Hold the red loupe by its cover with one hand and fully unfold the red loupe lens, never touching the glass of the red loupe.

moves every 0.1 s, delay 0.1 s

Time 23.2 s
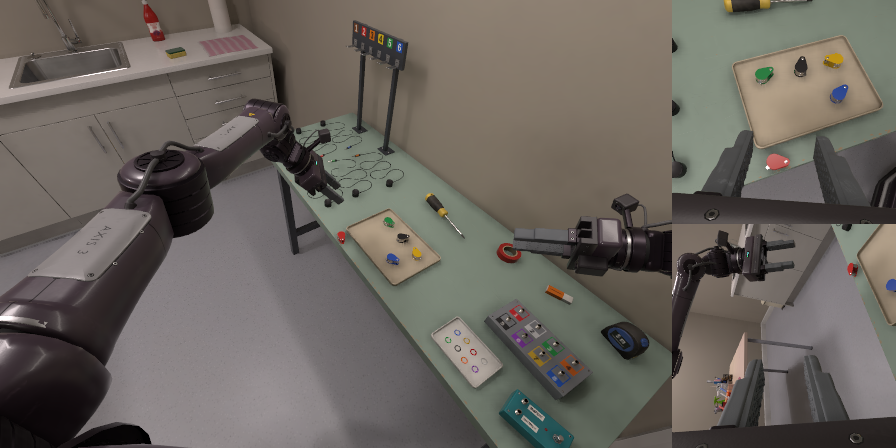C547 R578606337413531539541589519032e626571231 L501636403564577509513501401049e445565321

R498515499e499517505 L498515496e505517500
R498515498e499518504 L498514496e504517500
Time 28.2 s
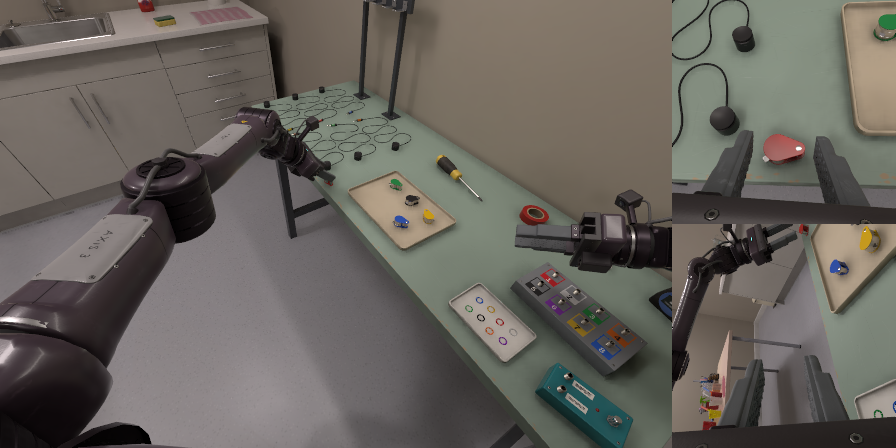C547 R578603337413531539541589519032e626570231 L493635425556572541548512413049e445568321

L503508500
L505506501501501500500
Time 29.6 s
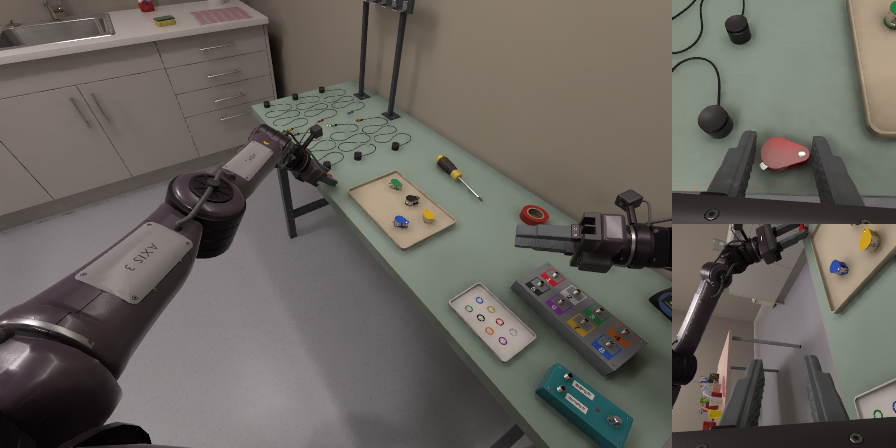C547 R578604337413531539541589519032e626570231 L495642427556572541548513413039e454573319

L498498496500500500495
hold
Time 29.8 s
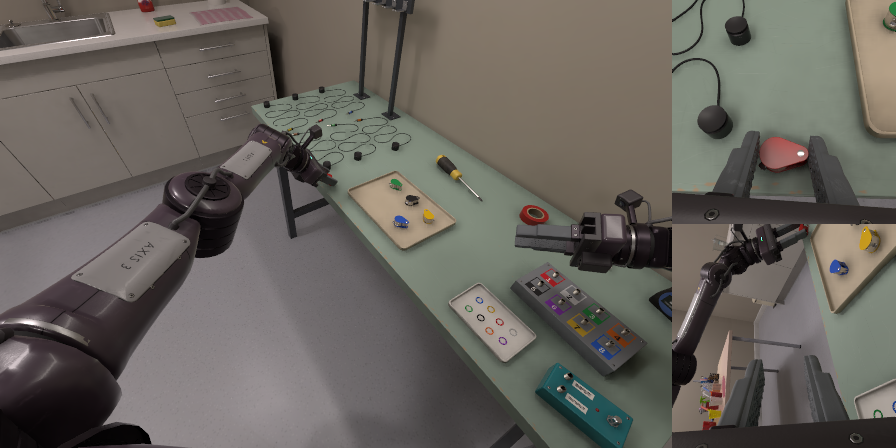C547 R578604337413531539541589519032e626570231 L495642427557571541548513413037e453573319

hold
hold
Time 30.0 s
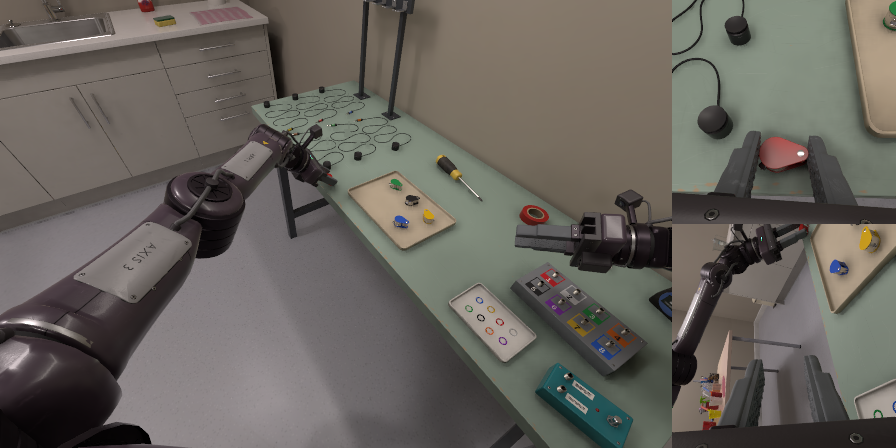C547 R578604337413531539541589519032e626570231 L495641427557571541547513413037e454573319

L498498496500500500495
R498499499 L498498495
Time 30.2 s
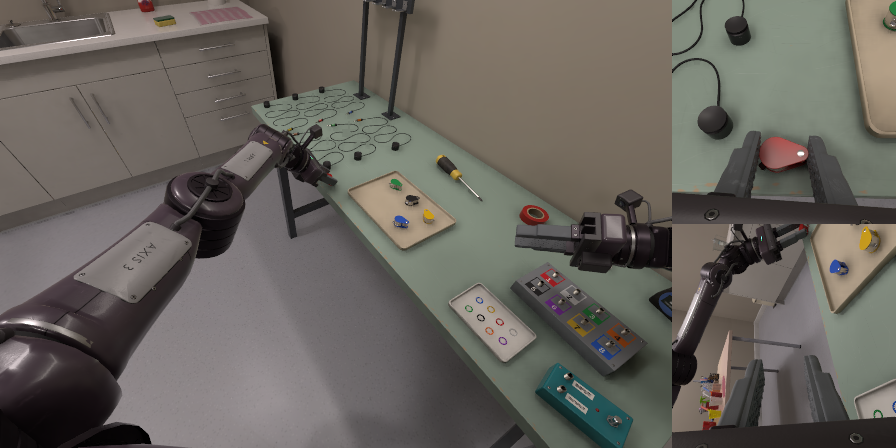C547 R578604337413531539541589519032e626570231 L495641427557571541547513413037e454573319

R496500500 L501493492e483489504
R495501501 L505486487e463482506
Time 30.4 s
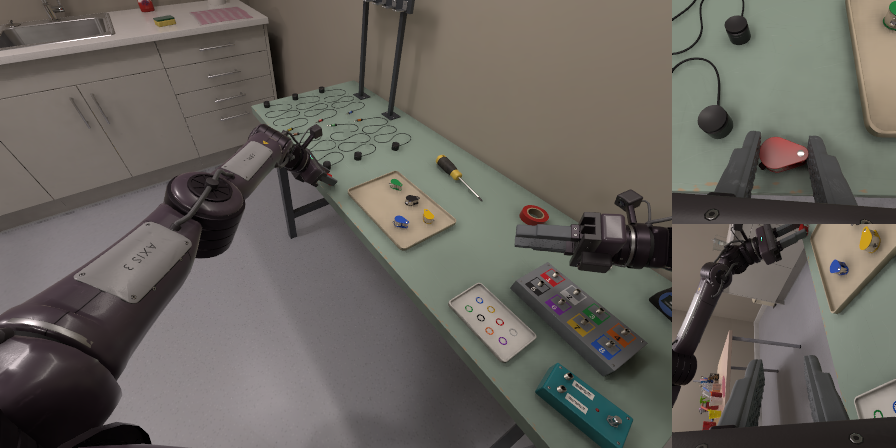C547 R577604337413531539541589519032e626570231 L495642426557571541547512413037e454573319

R494501501 L510480478501502499500e452485503
R493500501 L517478470501504498500e456492497
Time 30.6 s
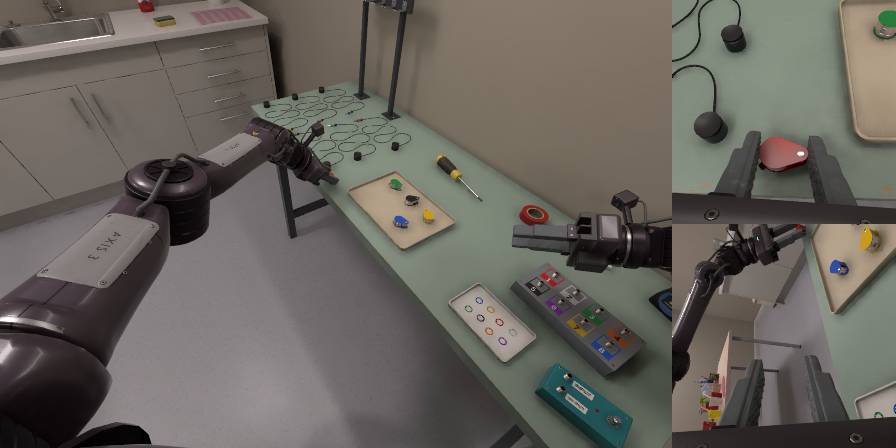C547 R576604338413531539540589519032e626571231 L496638424557571542548513413037e444568321

R493500501 L524478463503509497500
R495501501 L529481458505513496500
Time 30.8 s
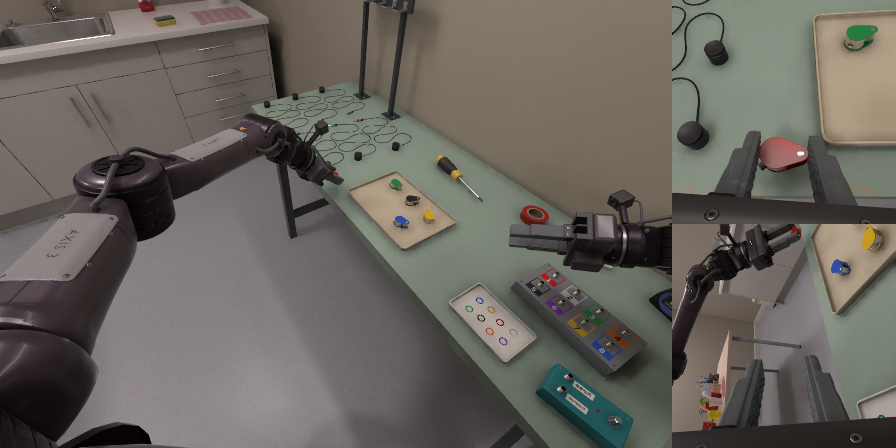C547 R575604338413531539541589519032e626571232 L501633417559569541545514412037e433566320

R495501501 L531483457506514494500
R494501501 L531485457505515494500
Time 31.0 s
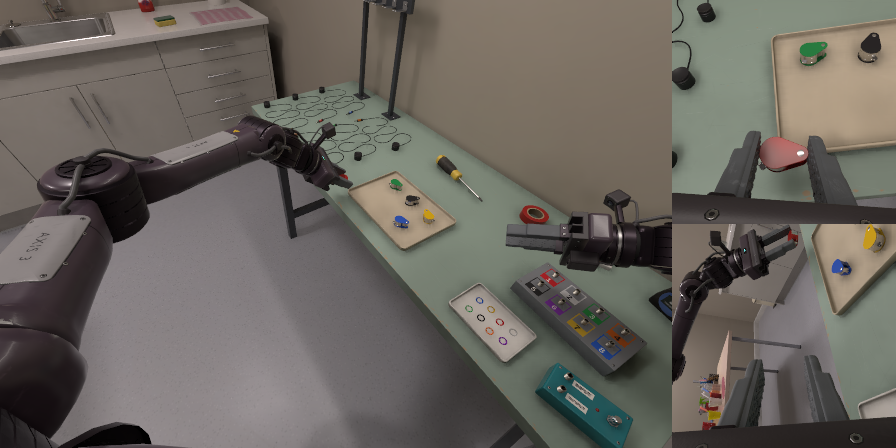C547 R574605339413531539541589519032e626572232 L507629408565566537536517408037e424565319

R493501501 L530486458505515494500
R493502502 L529487457506515494500
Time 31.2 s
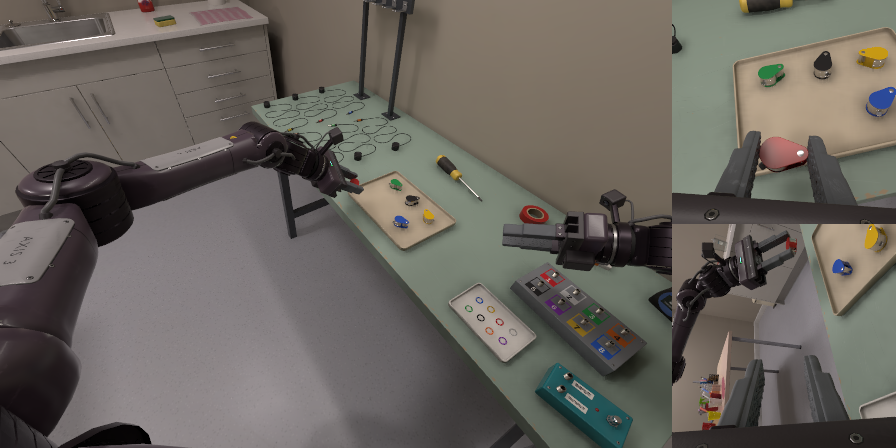C547 R573605339413531539540589519032e626572233 L514626399572561532526519405037e419566317

R492502502 L529487457506515495500
R491502502 L530487457506515495500
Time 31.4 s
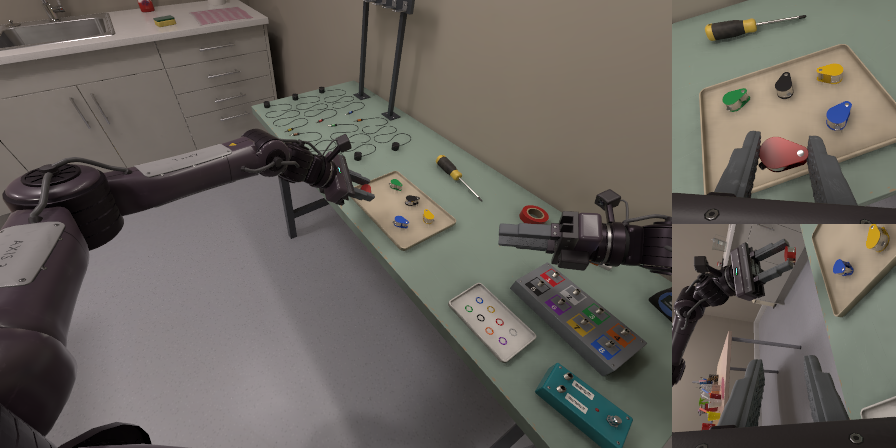C547 R572606340413531539541589519032e625573233 L521623389578557527516523404037e416566316

R490502503 L530487457506514495500
R490502503 L529488458506514494500
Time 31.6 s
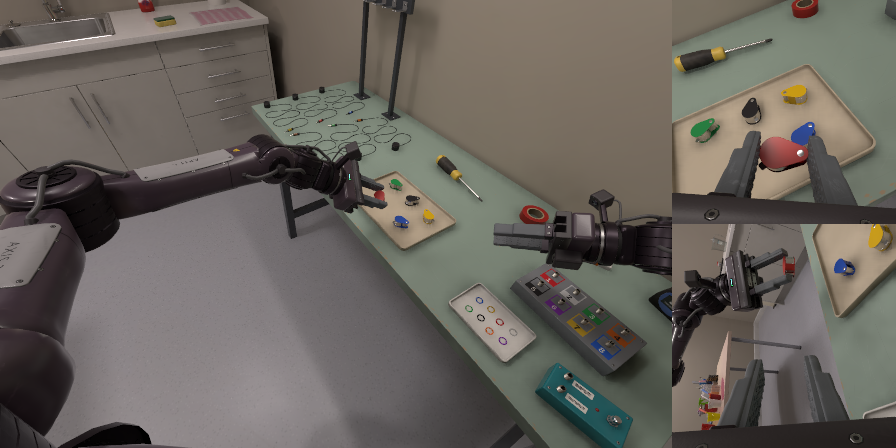C547 R570606341413531539540589519032e625573234 L528620380582553520506527404037e415567315

R491502503 L529488458506514494500
R491502503 L529489457506514495500
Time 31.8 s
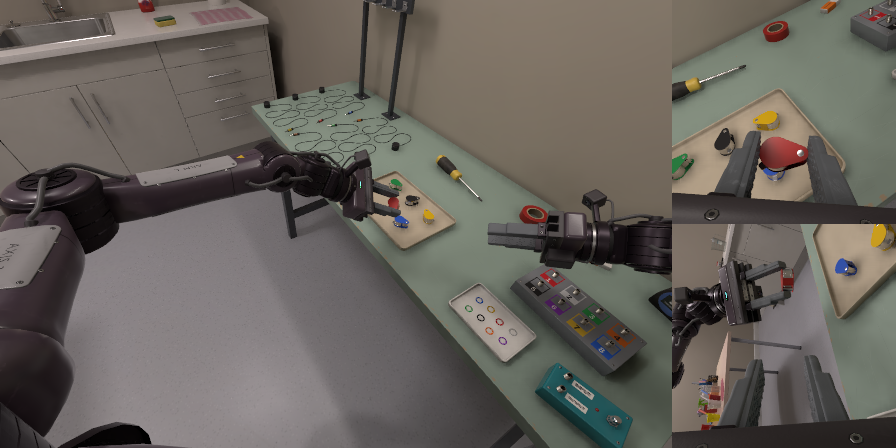C547 R568607342413531539541589519032e625574235 L534618371586548514497532405037e415567315

R491502502 L529490457506514495500
R489502503 L527491459505514495500
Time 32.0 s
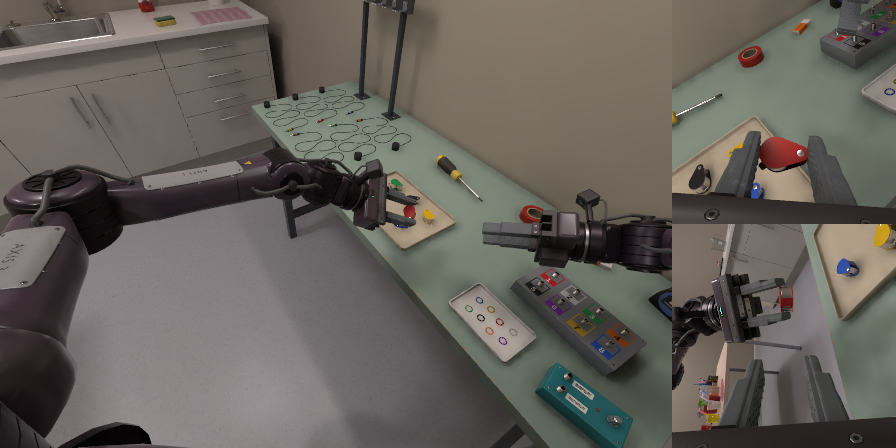C547 R566608343413531539540589519032e624575236 L541615361589545507488537408037e416568315

R479506508 L522491467504511496500
R469510512 L516493476503508497500
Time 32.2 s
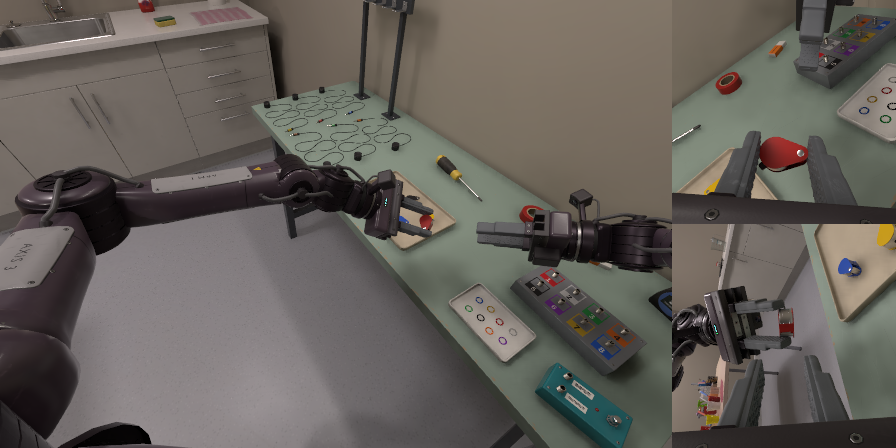C547 R563609344413531539541589519032e624576237 L547614353591541499481540411037e417569316

R469510513 L508496486502505498500
R475507510
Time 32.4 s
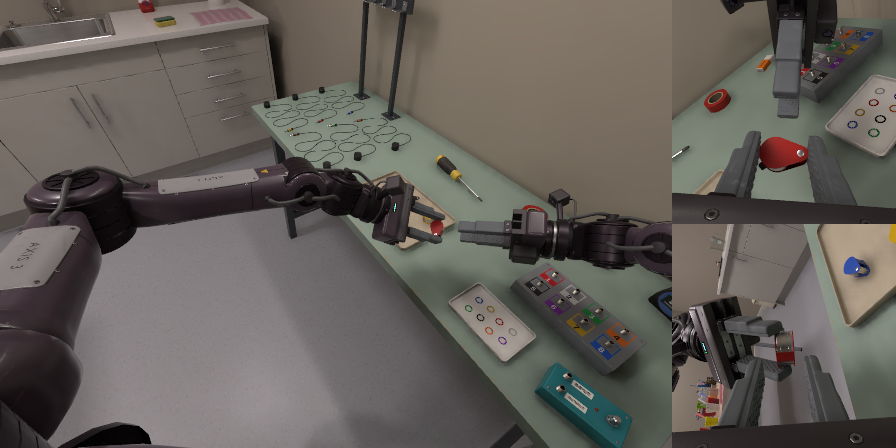C547 R556611347413531539540589520032e622578241 L550613348592540495477543413037e419569316

R483505506
R488503503500500500500 L499499499
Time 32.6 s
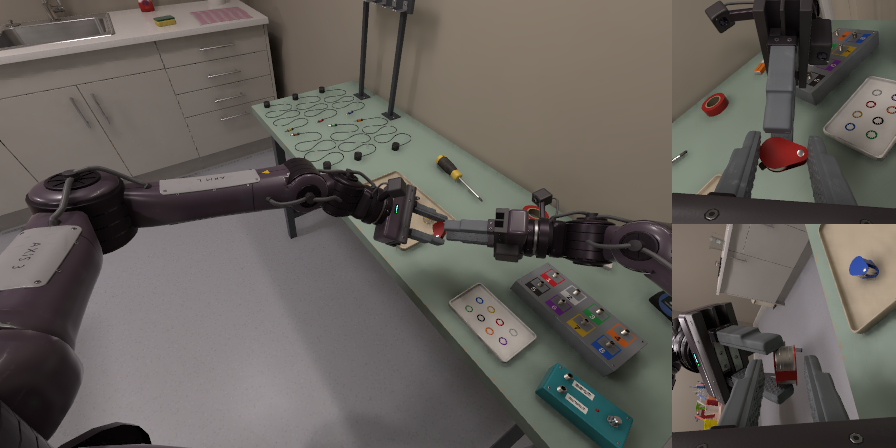C547 R551613349413531539540589519032e620580244 L551613348592540494476543413037e420569316

R493501501
R498500500
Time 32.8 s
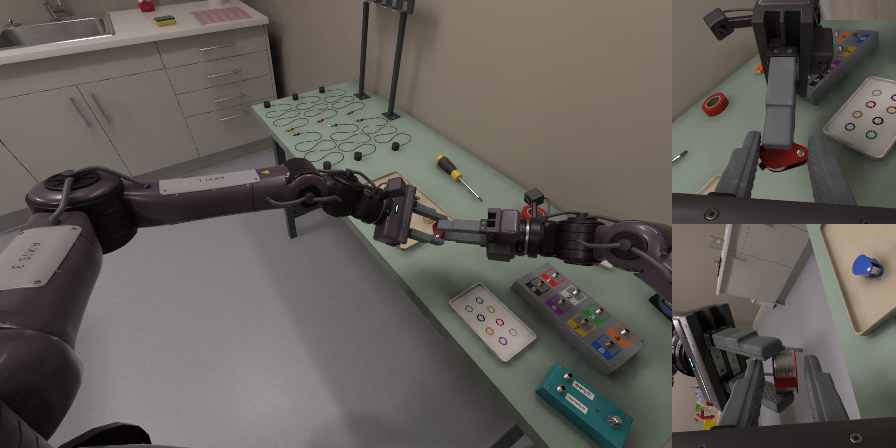C547 R549614350413531539540589519032e619581245 L551612348592540495476543413037e420569316

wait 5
R499499500 L498498499
hold
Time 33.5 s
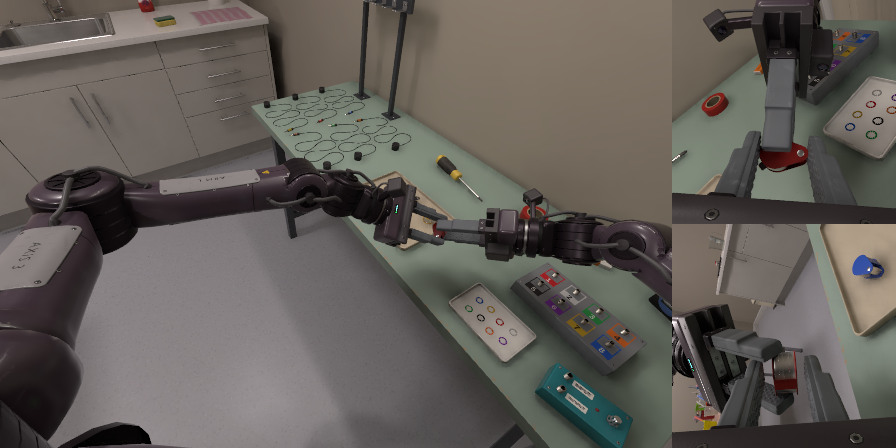C547 R549614350413531539540589519032e619581246 L551613348592540495476543413037e420569316

hold
hold
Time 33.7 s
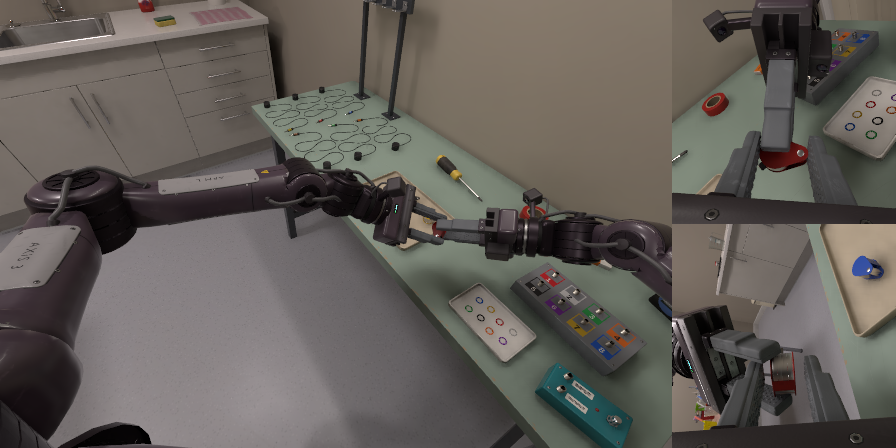C547 R549614350413531539540589519032e619581246 L550612348592540495476543413037e419569316

R499499499500500500493
hold
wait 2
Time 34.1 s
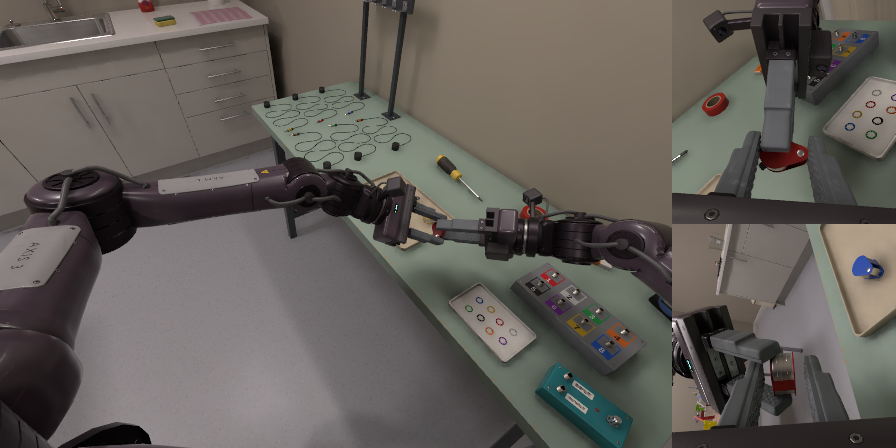C547 R549614350413531539540589519029e619581246 L550612348592540495476543413037e419569316

R499499499500500500493
hold
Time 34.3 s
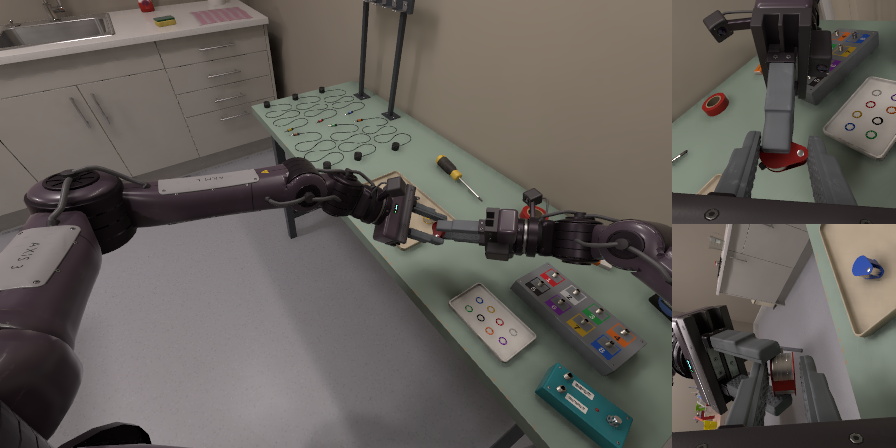C547 R549614350413531539540589519025e619581246 L550612348592540495476543413037e419569316

R499500499500500500493
hold
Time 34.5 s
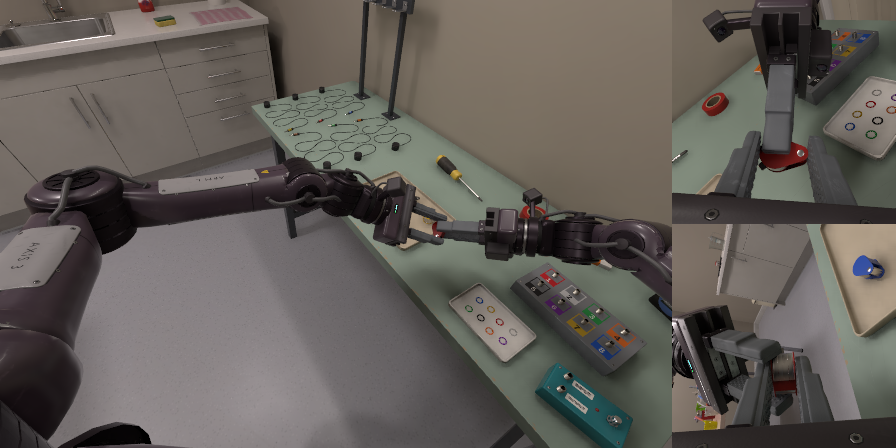C547 R549614350413531539540590519018e619581246 L550612348592540495476543413037e419569316

hold
hold
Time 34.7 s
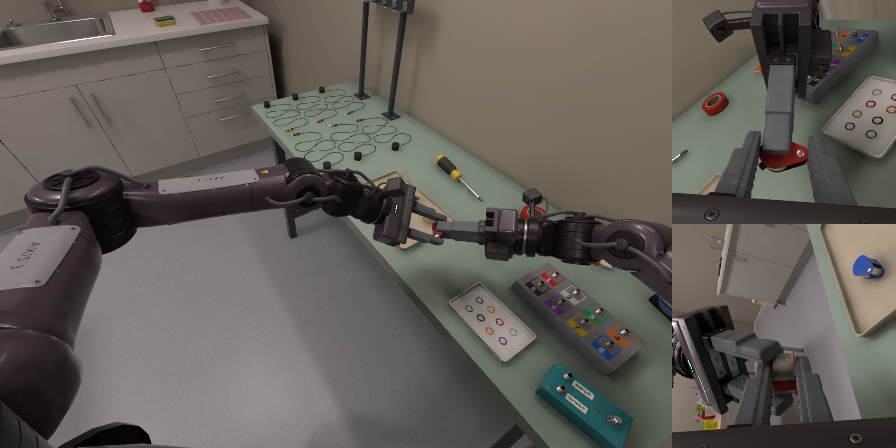C547 R549614350413530539540590519017e619581246 L550612348592540495476543413037e419569316

L499499498500500499513
hold
R499499499
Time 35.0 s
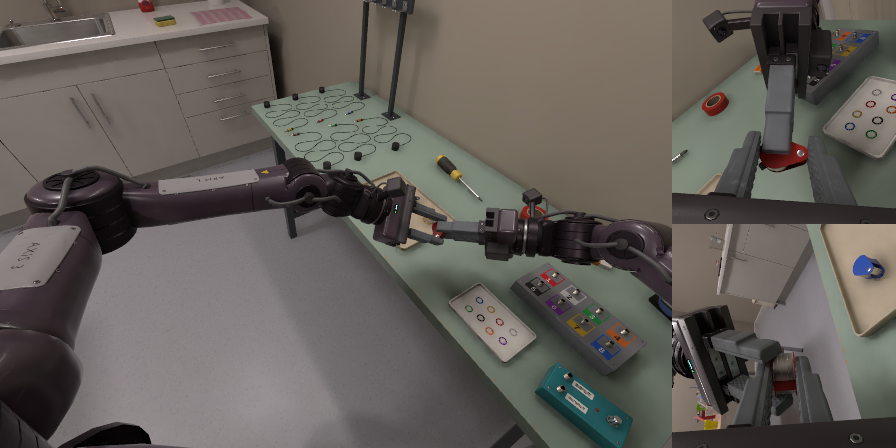C547 R549614350413531539540590519017e619581246 L550613348592539495477543413037e419569316

hold
hold
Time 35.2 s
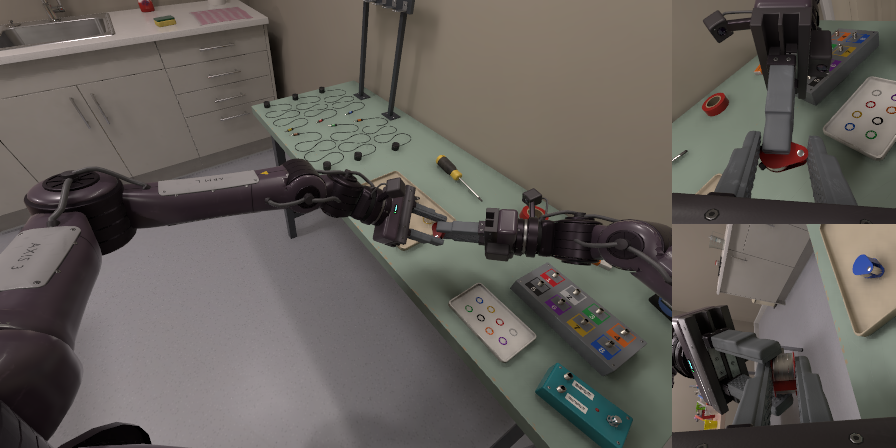C547 R549614350413531539540590519017e619581246 L550613348592539495477543413037e419569316

hold
L498500500502501503500
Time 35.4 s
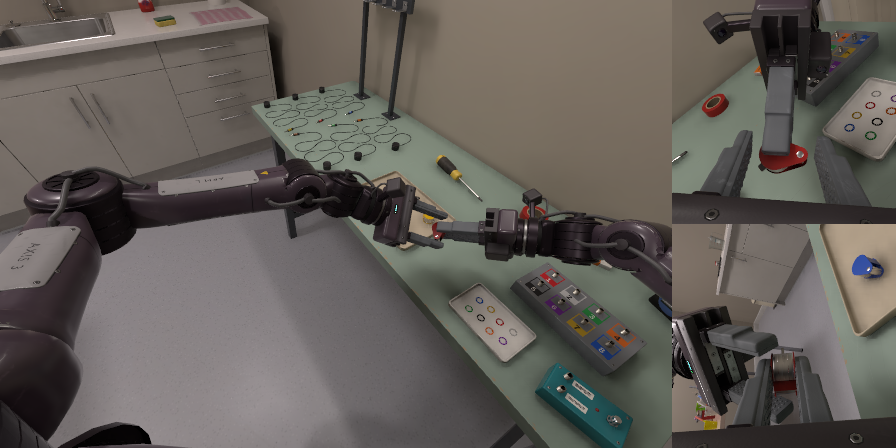C547 R549614350413531539540590519017e619581246 L550612348592539495477543413050e419569316

L497501502507504508500
L496502503510505511500
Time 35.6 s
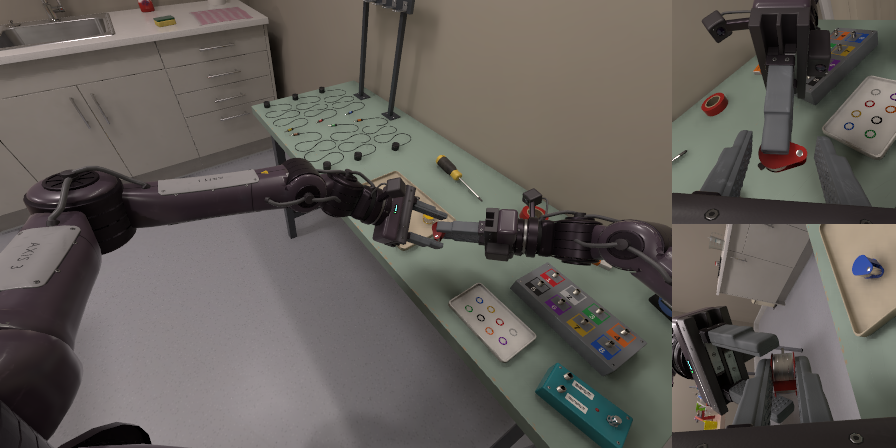C547 R549614350413531539540590519017e619581246 L550612348591541495475544414050e420568317

L495502503511505512500
L495502502512506512500
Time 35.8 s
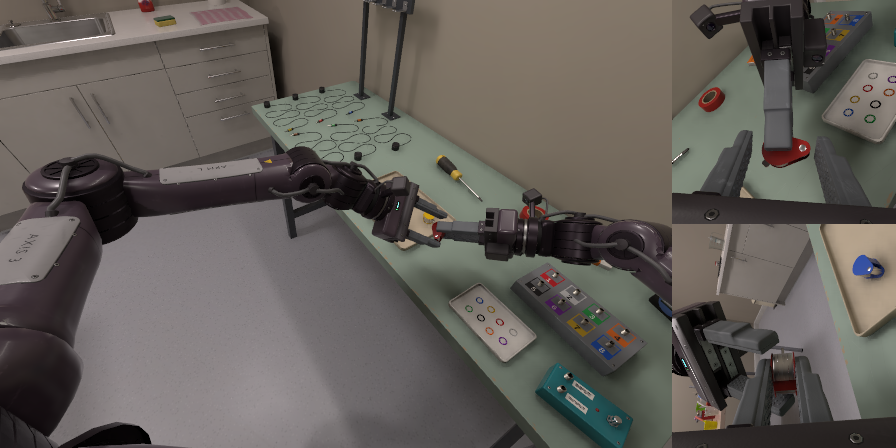C547 R549614350413531539540590519017e619581246 L549613349587549494468548418050e421564318

L496501503512506512500
L496502503511505513496
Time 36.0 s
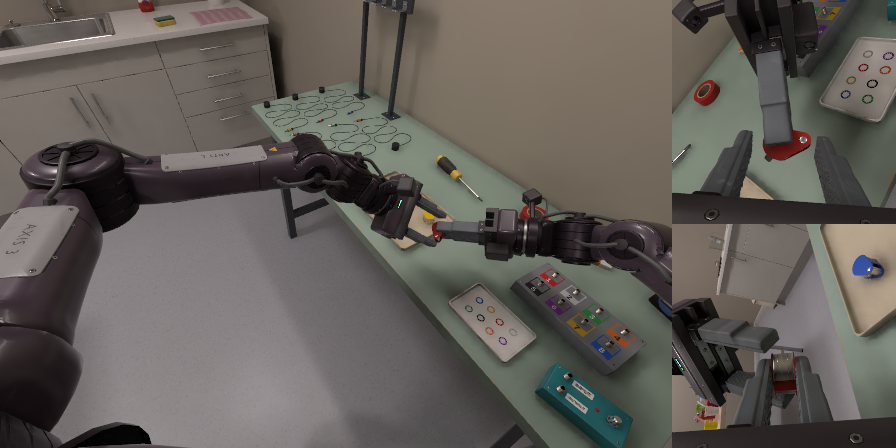C547 R549614350413531539540590519017e619581246 L548614350582557495460552424050e424560319

L496502503511505513500
L496501503511506512495
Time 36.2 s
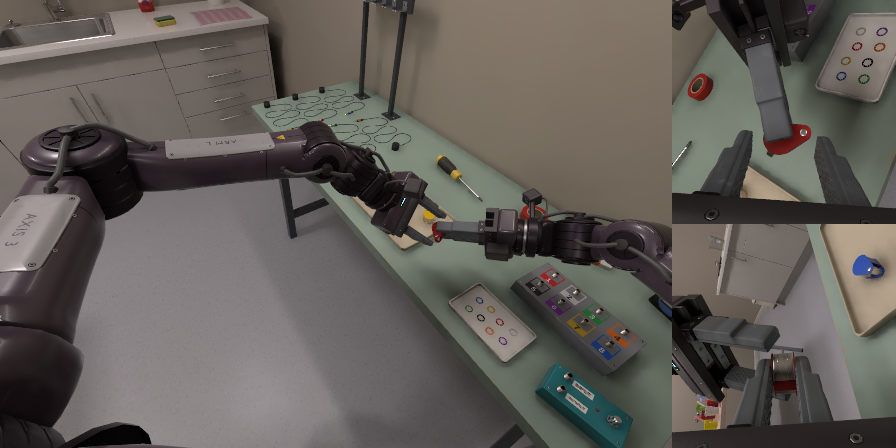C547 R549614350413531539540590519017e619581246 L548614350576565497452554431050e427555320

L496501503511506512500
L497501503511505512495
